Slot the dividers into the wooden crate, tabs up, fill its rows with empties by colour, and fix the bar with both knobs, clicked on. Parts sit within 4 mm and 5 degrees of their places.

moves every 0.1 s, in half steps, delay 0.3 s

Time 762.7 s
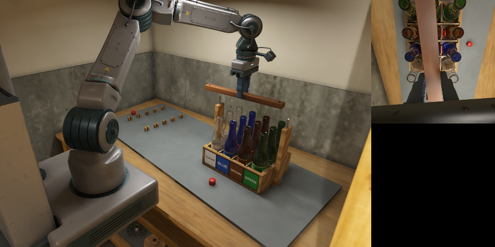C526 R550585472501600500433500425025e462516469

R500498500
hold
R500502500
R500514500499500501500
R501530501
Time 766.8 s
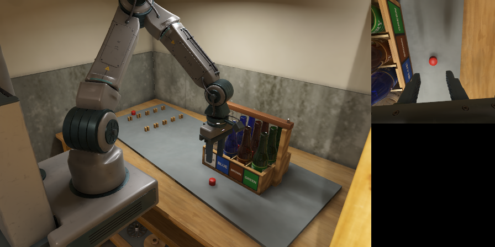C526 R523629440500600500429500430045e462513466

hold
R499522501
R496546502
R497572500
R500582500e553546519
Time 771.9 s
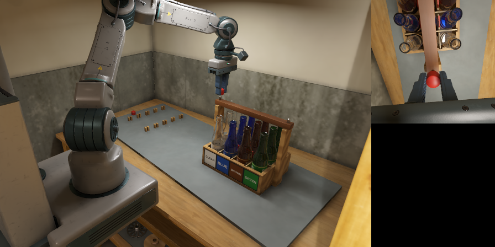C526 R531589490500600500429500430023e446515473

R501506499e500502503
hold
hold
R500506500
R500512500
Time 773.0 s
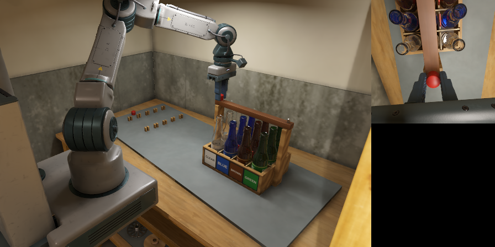C526 R531594491501600500429501430023e447517475

R500512500
R500500500
R501496499
hold
hold
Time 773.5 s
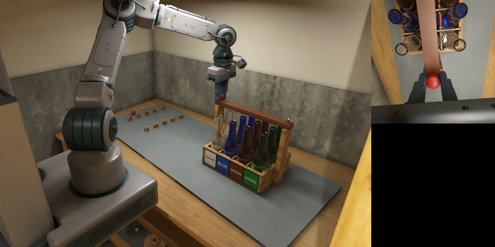C526 R531594491501600500429501430023e447517475

R500500500
hold
hold
hold
R500500500500500500517
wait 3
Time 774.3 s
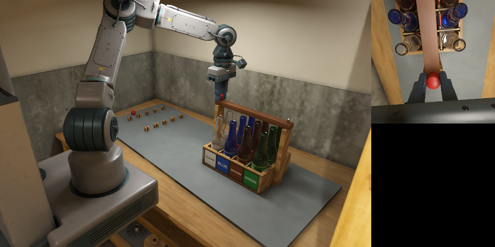C526 R531594491501600500429500430023e447517475

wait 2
Re505494491
Re513474471
R500500497e523460454
Re529456445
Re530460446
Re532464448
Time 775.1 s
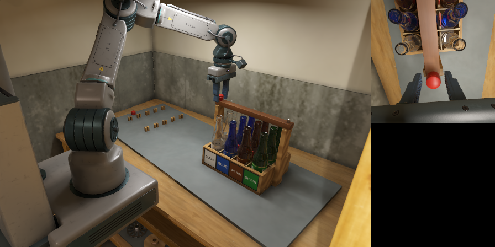C526 R531595491501600500429500430040e447515472

Re532470450
Re532476453
Re531480455
Re536478449
R503496497500500500500e536480449
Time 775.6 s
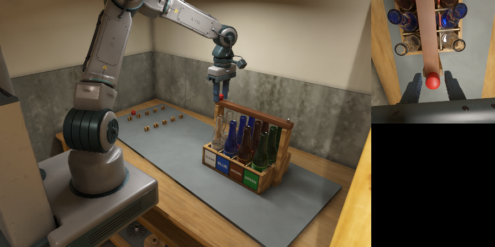C526 R531595490501600500429501430040e455505459

Re523490472
hold
hold
hold
R500478500
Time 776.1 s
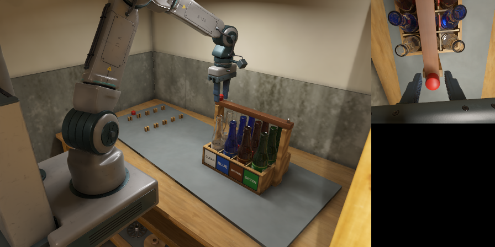C526 R531594490501600500429500430040e462501449

R500454500
R500444500
R500456497
R500474500
hold
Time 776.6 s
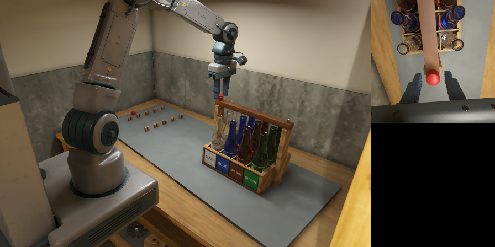C526 R531590491501600500429500430040e461500447

hold
hold
hold
hold
hold
hold
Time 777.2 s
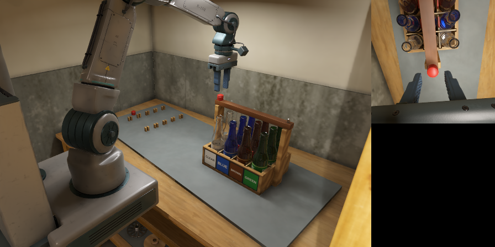C526 R531584490501600500429500430040e460499446

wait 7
R482504516499488499500
R460512534499474499500
R435520560497458497500
R420528573498448496500
R409536582498440496500
R406544585498438496503
R406548588498438496500
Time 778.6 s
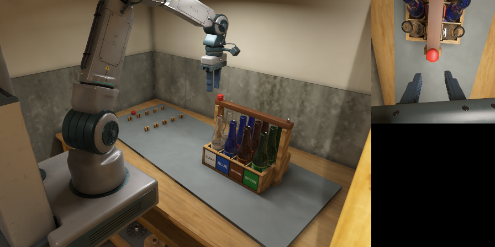C526 R522587499502600499445500416040e457498446

R406548588500438494500
R405546586500438494500
R405546586501438496500
R406548588501438496500
R406548588503438494503
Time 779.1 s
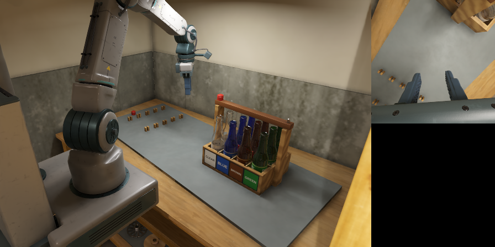C526 R498598521507600500497500400043e451501453

R403546588503438494500
R403546588504438496500
R406548588504438496500
R406548588504438496500
R405546589506438497500
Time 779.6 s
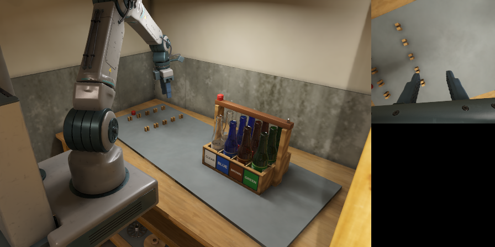C526 R471611545511599507555500416046e444510467

R402546589506438497500
R403546588506438497500
R403546588506438500500
R407544583506442500500
R417540576506448500500
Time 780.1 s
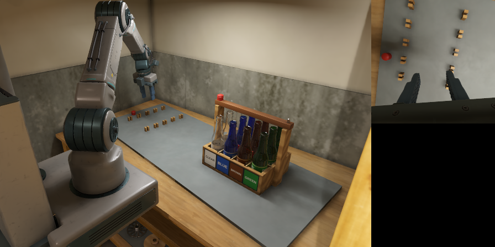C526 R449622565508599514588499452046e440520478

R436530558506458500500
R456520539504472501500
R480510519503486500500
hold
hold
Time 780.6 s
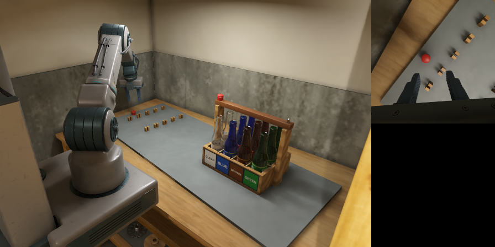C526 R428632584501598520600500496046e436539491

hold
hold
hold
R496520507
R492544515
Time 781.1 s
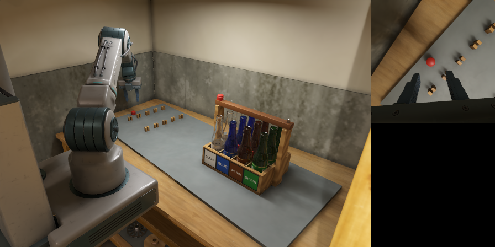C526 R427633585501598521600500499046e436541492

R492572520
R497582521
R499574516
R501556511
R500532506
R500516503
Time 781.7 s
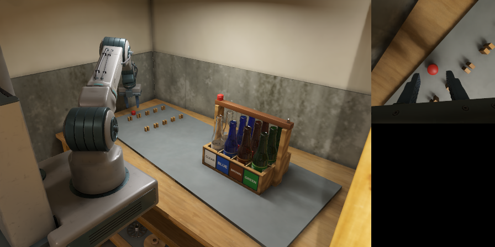C526 R425645589501598521600500499046e434552496

R500504503
hold
R500500500
R501500499499500501460
R500500500499500501460
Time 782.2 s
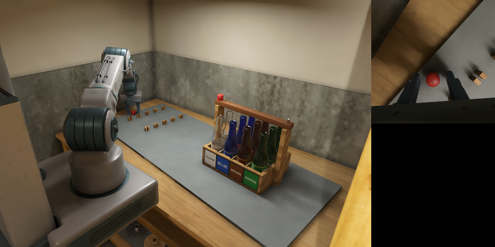C526 R425654590501598521600500499046e434560498

R500500500500500500475
hold
hold
hold
hold
